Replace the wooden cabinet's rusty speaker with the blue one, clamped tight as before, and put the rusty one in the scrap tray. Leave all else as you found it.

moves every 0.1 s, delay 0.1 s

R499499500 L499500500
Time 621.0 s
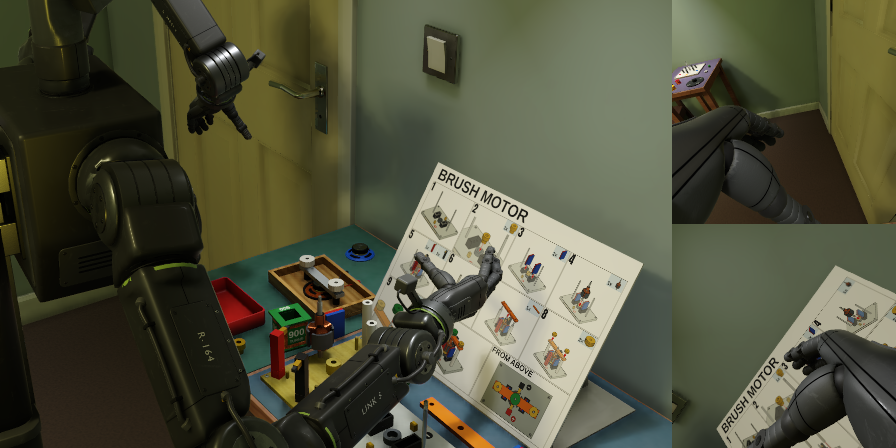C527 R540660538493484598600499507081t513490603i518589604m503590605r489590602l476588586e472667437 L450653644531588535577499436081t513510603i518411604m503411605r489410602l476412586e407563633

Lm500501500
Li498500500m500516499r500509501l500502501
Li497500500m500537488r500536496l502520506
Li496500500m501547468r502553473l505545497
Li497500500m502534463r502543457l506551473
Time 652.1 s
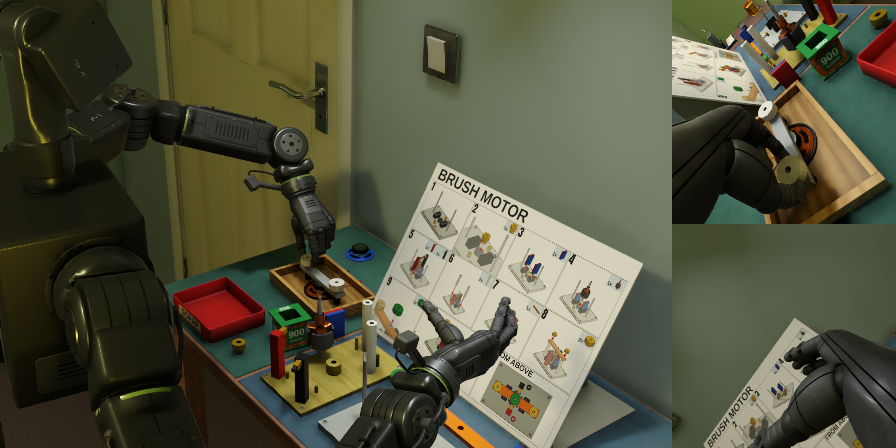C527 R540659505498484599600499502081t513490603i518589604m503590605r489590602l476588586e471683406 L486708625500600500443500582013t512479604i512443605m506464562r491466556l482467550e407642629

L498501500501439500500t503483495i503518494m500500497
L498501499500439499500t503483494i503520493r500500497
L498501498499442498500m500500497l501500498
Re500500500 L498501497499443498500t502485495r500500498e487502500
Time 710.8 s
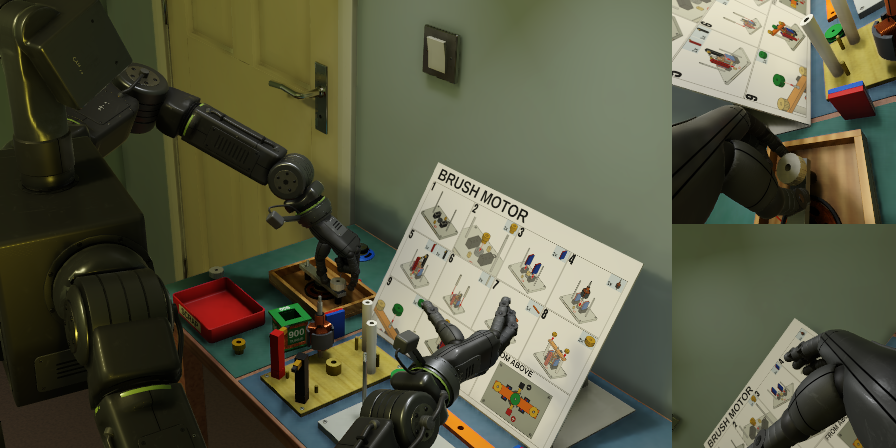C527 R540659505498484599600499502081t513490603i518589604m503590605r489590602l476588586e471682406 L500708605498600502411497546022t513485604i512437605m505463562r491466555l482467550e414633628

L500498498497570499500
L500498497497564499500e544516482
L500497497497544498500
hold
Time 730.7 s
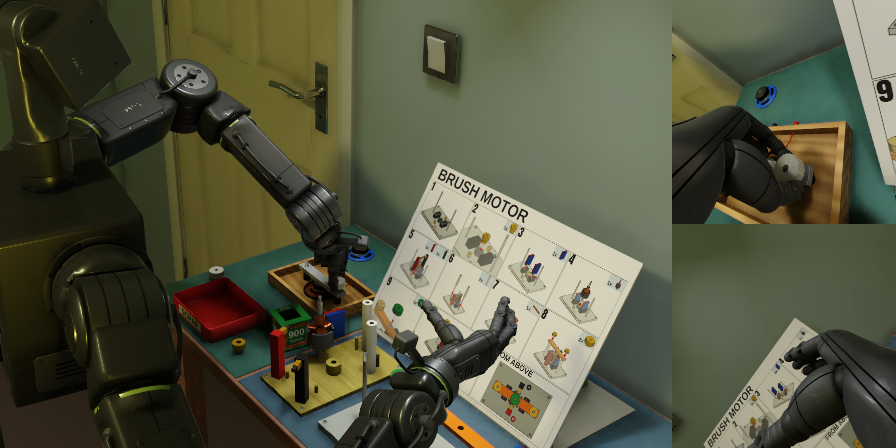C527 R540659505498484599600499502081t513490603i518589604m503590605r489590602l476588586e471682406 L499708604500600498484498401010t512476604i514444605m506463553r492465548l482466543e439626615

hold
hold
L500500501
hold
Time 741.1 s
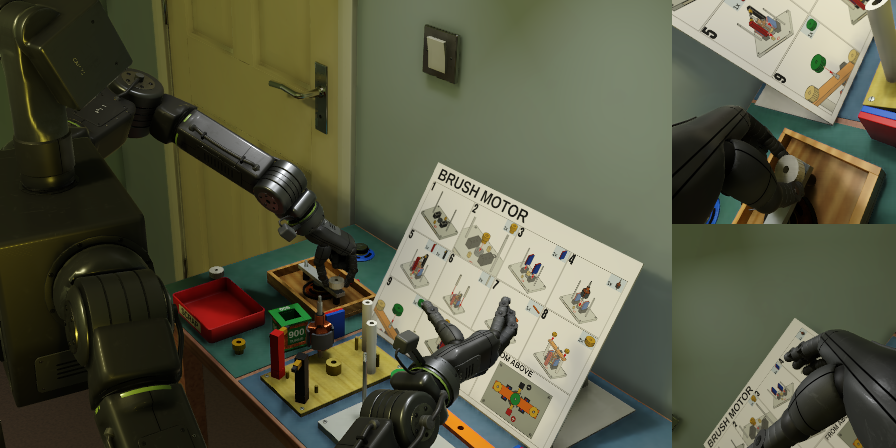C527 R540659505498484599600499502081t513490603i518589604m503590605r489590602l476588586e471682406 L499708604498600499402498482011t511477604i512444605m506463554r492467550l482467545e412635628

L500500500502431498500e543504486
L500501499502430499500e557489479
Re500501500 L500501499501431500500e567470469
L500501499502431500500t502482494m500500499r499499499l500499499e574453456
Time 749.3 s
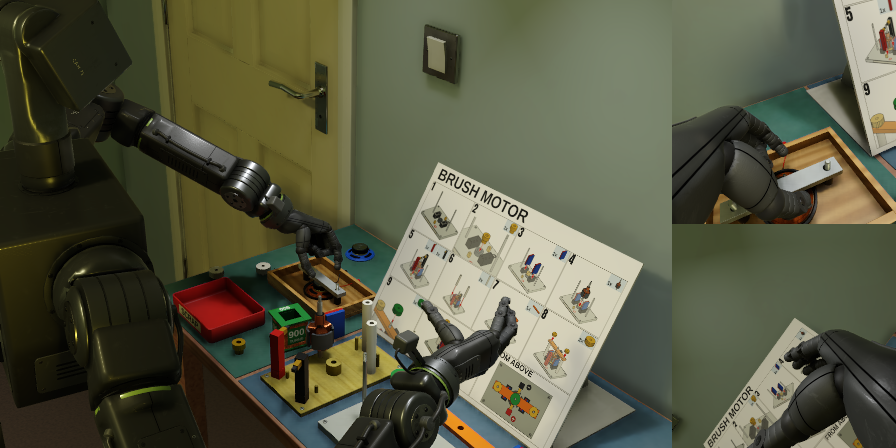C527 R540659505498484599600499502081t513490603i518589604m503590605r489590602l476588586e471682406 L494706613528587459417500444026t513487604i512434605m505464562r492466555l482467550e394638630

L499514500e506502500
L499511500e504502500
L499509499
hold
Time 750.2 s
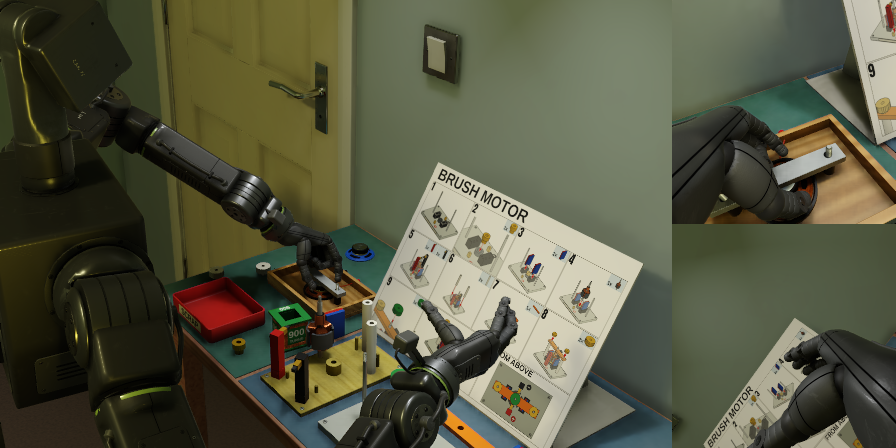C527 R540659505498484599600499502081t513490603i518589604m503590605r489590602l476588586e471682406 L494712613528587459417500444026t513487604i512434605m505464562r492466555l482467550e396640630

Lt500489500i501513500
Lt500490500i500507500
Lt500497500i500505499
Lt500498499i501506498r500500499l500500499
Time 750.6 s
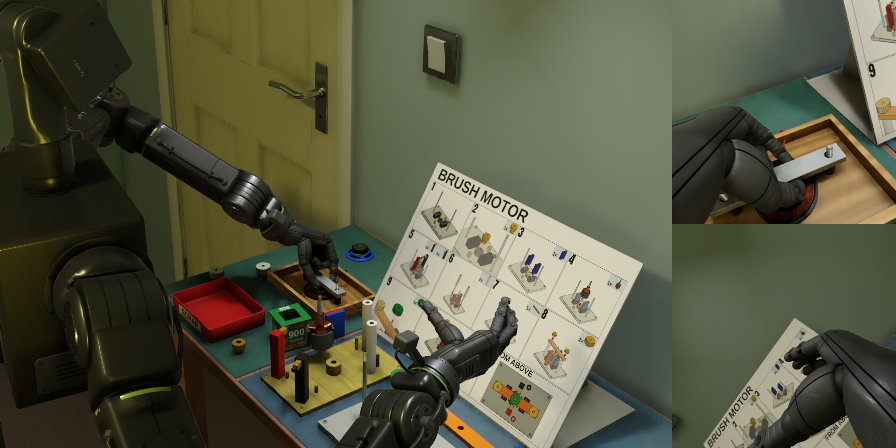C527 R540659505498484599600499502081t513490603i518589604m503590605r489590602l476588586e471682406 L494712613528587459417500444009t513476604i513446606m505464562r492466555l482467550e396640630

Lt500495498i501509497m500500497r500500497l501500498
Lt500496499i501506499
Lt500495499l501500498
Lm500500497r500500498l500500498
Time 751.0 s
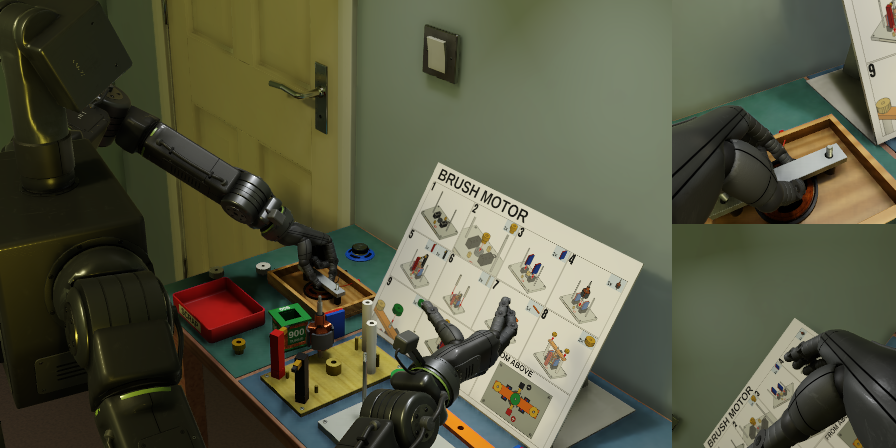C527 R540659505498484599600499502081t513490603i518589604m503590605r489590602l476588586e471682406 L494712613528587459417500444007t513476604i513449605m505464561r492466554l482467549e396640630

Lt501494499i501506499r500500498l500500498
Lm500500497r500500498l500500498
hold
hold
Lr500499499l500499499
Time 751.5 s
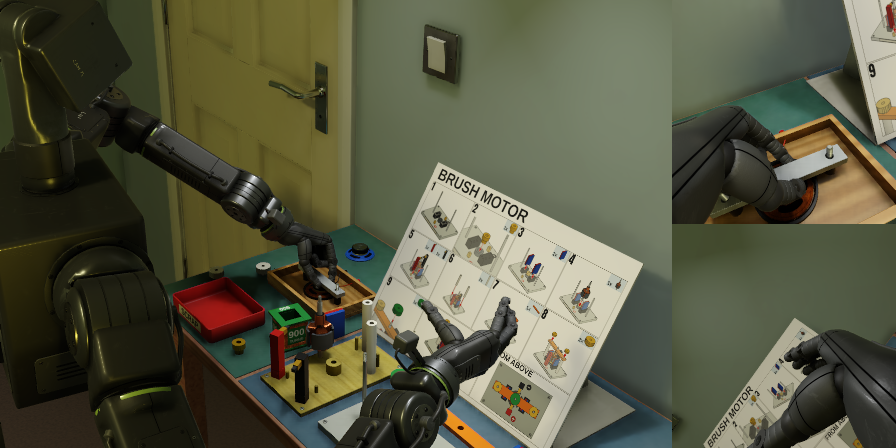C527 R540659505498484599600499502081t513490603i518589604m503590605r489590602l476588586e471682406 L494712613528587459417500444007t513476604i513449606m505463556r492465550l482466545e396640630

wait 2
L500498499501499501500
L500497499503499502500
L501494498504499503500
L500491498504499504500
L500488499503500503500
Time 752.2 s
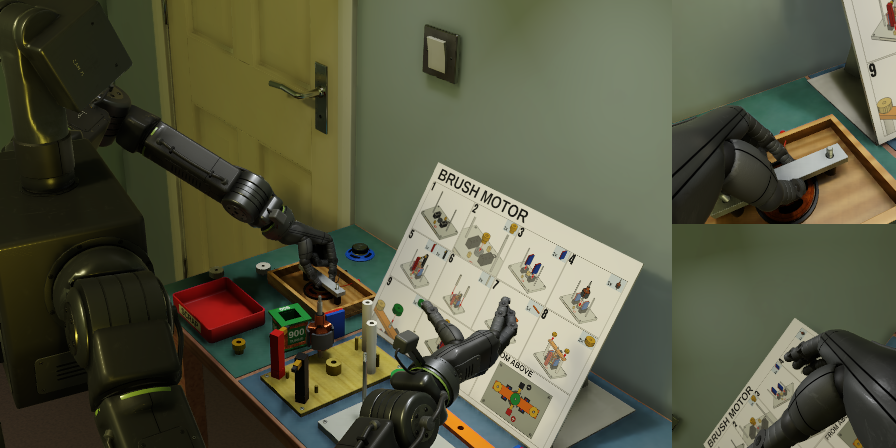C527 R540659505498484599600499502081t513490603i518589604m503590605r489590602l476588586e471682406 L494711613527588461418500443007t513476604i513449606m505463556r492465550l482466545e397640630

L499486499
L500485499
L499485499
L500485499
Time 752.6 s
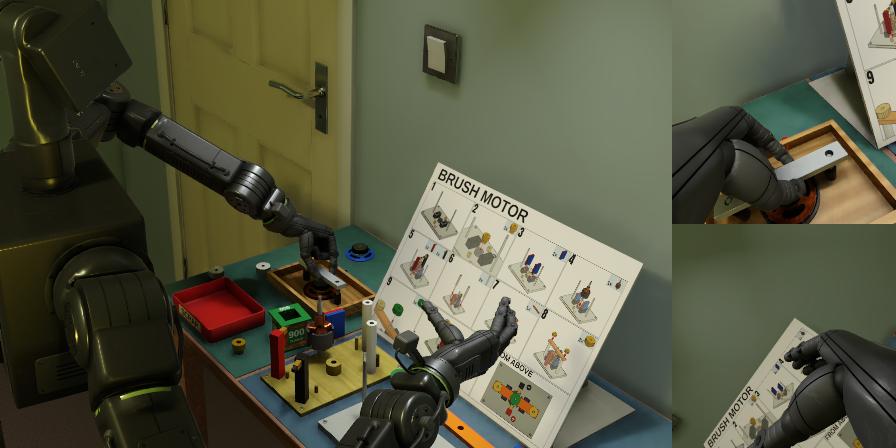C527 R540659505498484599600499502081t513490603i518589604m503590605r489590602l476588586e471682406 L494708613524590463418499443007t513476604i513449606m505463556r492465550l482466545e397638630

L499487500
hold
L499495500
hold
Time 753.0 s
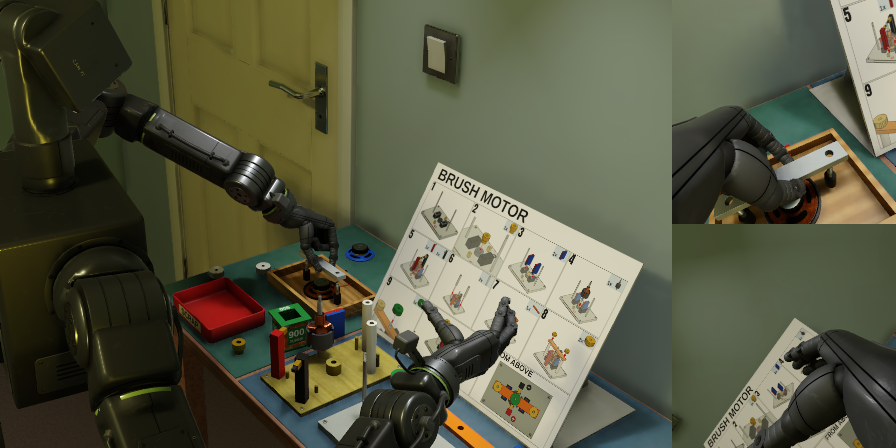C527 R540659505498484599600499502081t513490603i518589604m503590605r489590602l476588586e471682406 L494704613524590463418499443007t513476604i513449606m505463556r492465550l482466545e395636630

hold
hold
L492496503500495500500
L485494507500491500500
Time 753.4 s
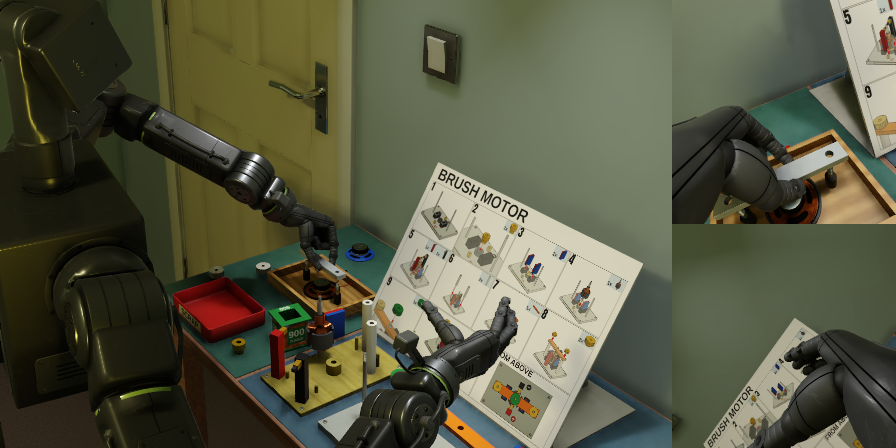C527 R540659505498484599600499502081t513490603i518589604m503590605r489590602l476588586e471682406 L494703613524590463418499443007t513476604i513449606m505463556r492465550l482466545e395636630

L476494512501485500500
L470496515501481500500
L468497516501478501500
L469498515501477501500t501493498
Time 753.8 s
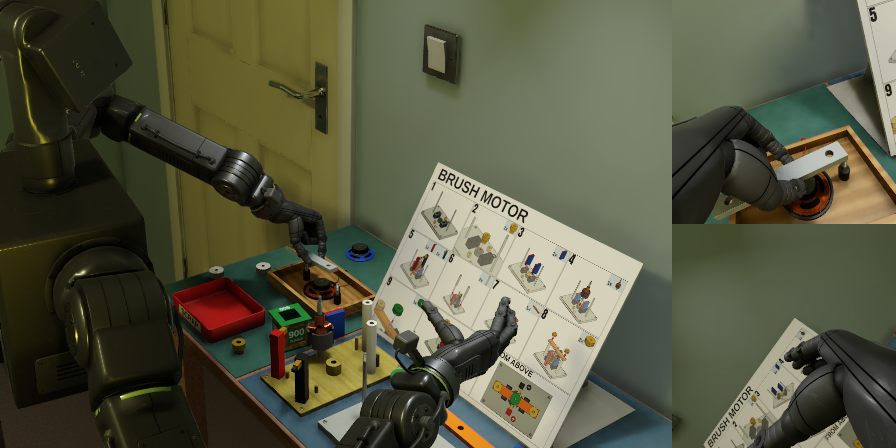C527 R540659505498484599600499502081t513490603i518589604m503590605r489590602l476588586e471682406 L488702616529590467426499433007t513476604i513449606m505463556r492465550l482466545e388637630

L471498514501477501500m500499499
L472499514501477500500t501492498i501508497r500500499l500500499
L473499513501476500500t501491498i501510497m500499498r500499498l500499499
L473499513501476501500t501492498i501508497l500499499
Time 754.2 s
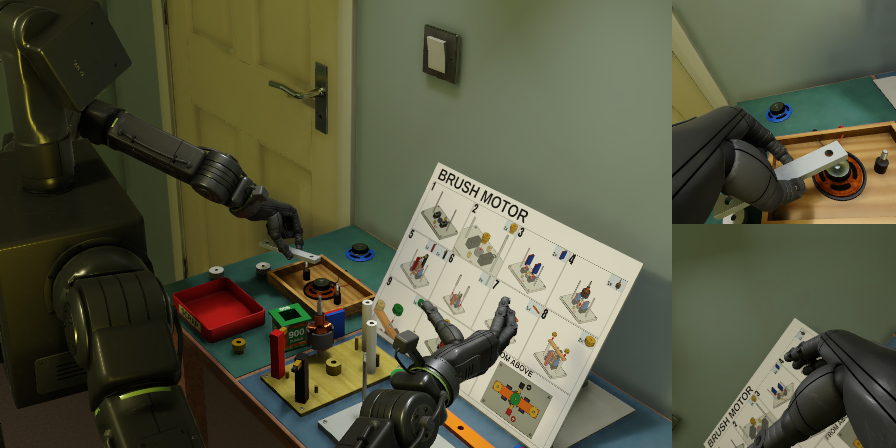C527 R540659505498484599600499502081t513490603i518589604m503590605r489590602l476588586e471682406 L480701621535590475443499418007t513475604i513449606m505463555r492465550l482466545e380638629

L474499513501476501500t501491498i501509497l500499499
L474500512501477501500t501489497i501510496m500500499
L474500512501477501500t501488497i502512496r499500499l500500499
L474501513501477501500t501487496i502513495
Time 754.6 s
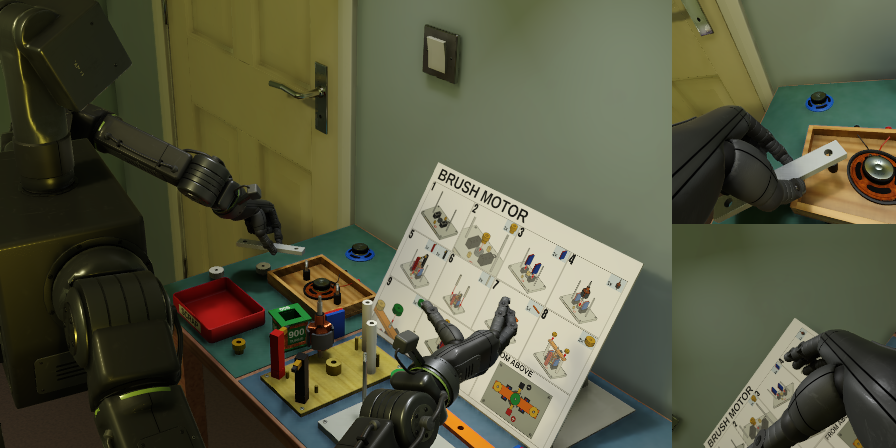C527 R540659505498484599600499502081t513490603i518589604m503590605r489590602l476588586e471682406 L472701626539591486466500406007t513475604i513449605m505462554r492464548l482465544e376638628

L474504513501477501500
L474508513500476501500
L475516512500476502500e506500502
L479522510500477502500
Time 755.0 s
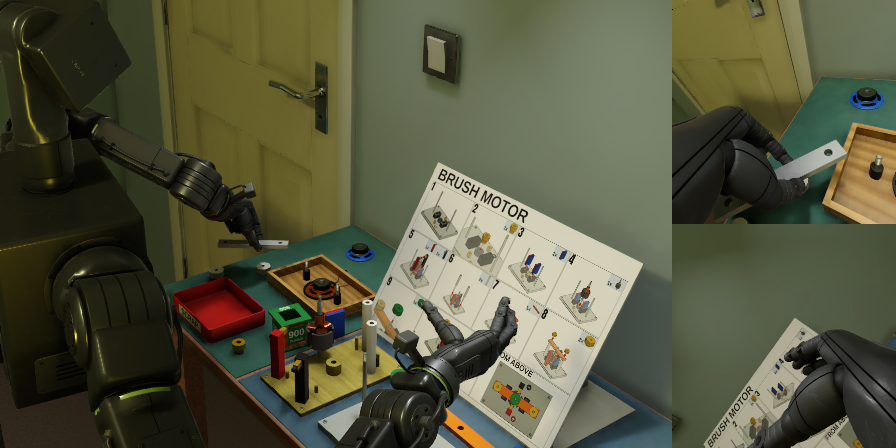C527 R540659505498484599600499502081t513490603i518589604m503590605r489590602l476588586e471682406 L462703631541591498495500400007t513475604i513450605m505462553r491464547l481465543e374639627

L485525507501481501500
L491524504501485501500
L495520501t501489497i502510497
L498515500t501493498i501506498
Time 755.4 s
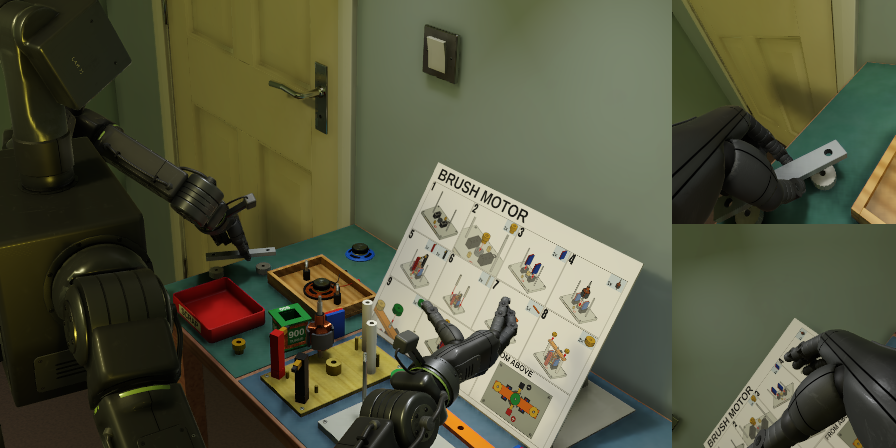C527 R540659505498484599600499502081t513490603i518589604m503590605r489590602l476588586e471682406 L457710634539592507517500402007t513475604i513450605m505462553r491464547l481465543e378640628

L499511499500498500500t501494499i501505499r500500501l501500501
L499508499t500495499m500501501
L499505499m500501502l501501501
Lr500500501
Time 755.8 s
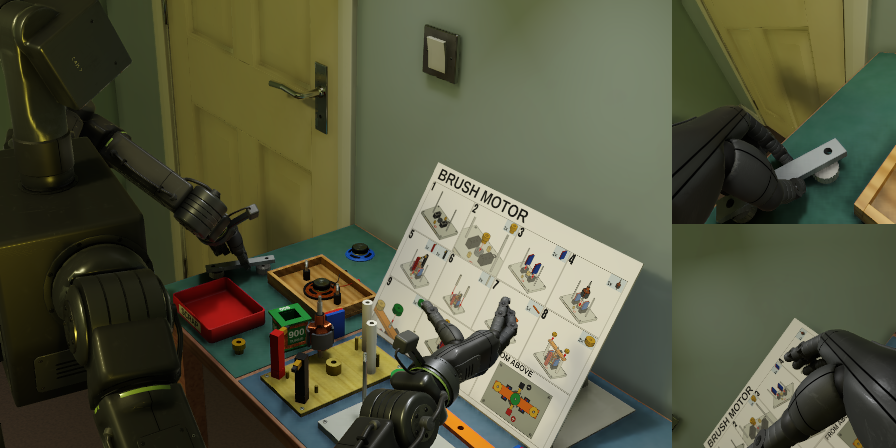C527 R540659505498484599600499502081t513490603i518589604m503590605r489590602l476588586e471682406 L456715634539592509522501402007t513475604i513449606m505462553r491464548l482465544e381641629

hold
hold
hold
hold
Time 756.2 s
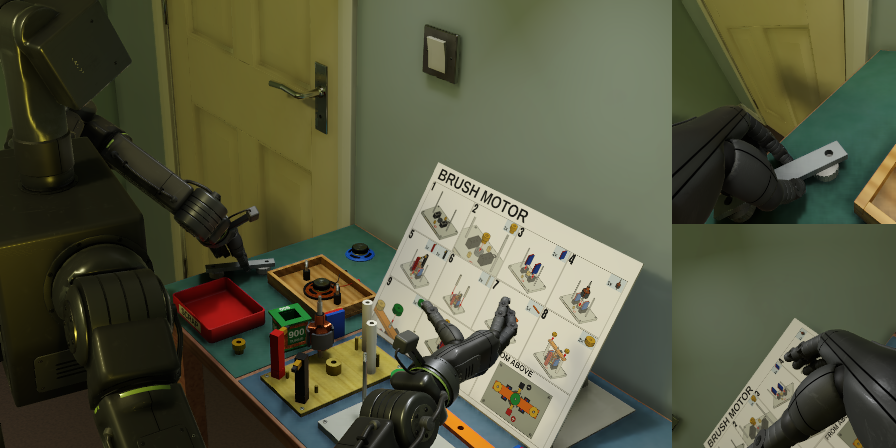C527 R540659505498484599600499502081t513490603i518589604m503590605r489590602l476588586e471682406 L457715634539592509522501402007t513476604i513449606m505463555r491465549l482466544e382641629

hold
Lt500497499i500504499
Lt500499500i500501500
Lt500501500i500499500
Lt500501500i500498500
Lt500502500i500498500
Lt500503500i500497500
Lt500507500i500491500m500500502r500500502l500500501
Lt500512500i500487499r500501504
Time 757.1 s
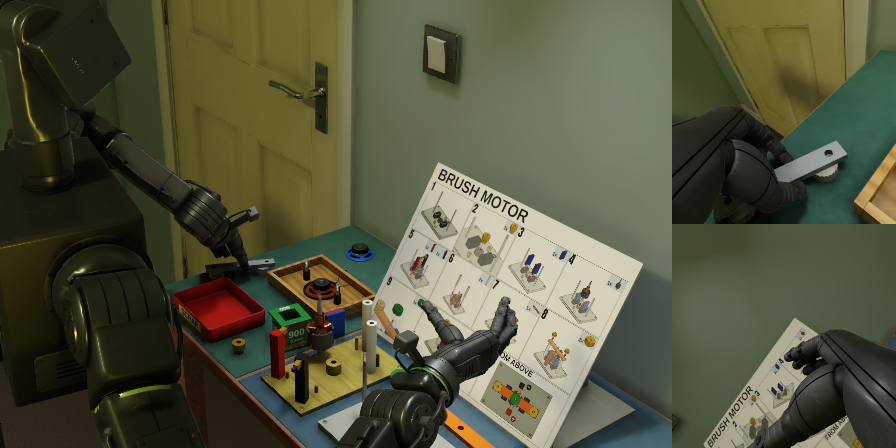C527 R540659505498484599600499502081t513490603i518589604m503590605r489590602l476588586e471682406 L457715634539592509522500402011t513478605i513446606m505463555r491465549l482466544e382641629

Lt500511500i500488499r500500503l500501504
Lt500506500m500500505r500500502
Lr500500502l500501503
Lm500500504l501501502
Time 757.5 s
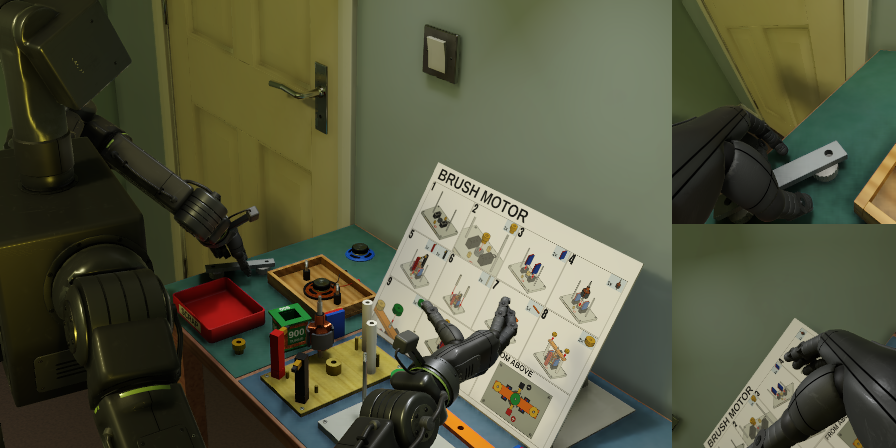C527 R540659505498484599600499502081t513490603i518589604m503590605r489590602l476588586e471682406 L457715634539592509522500402029t513490605i513432605m505463558r491465552l482467547e382641629

Ll501500501
Li499500500r500500501l501500501
Ll500500501
hold
L500496500r500501501
L499490500
L500482499500501500500
